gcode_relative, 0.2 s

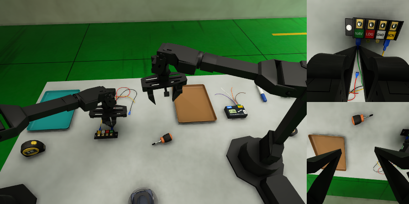R 294 -138 1052, 0 -5 -100, 3 100 -5, 66. L 338 87 880, -2 4 -100, 15 99 4, 5. Camera -85 -16 1514, 62 -13 -77, -21 -98 0

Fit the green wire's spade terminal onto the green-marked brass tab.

T2 G91 G1 X0.5 Y0.3 Z0.1 A0.1 B-0.1 C-0.1 S18.1
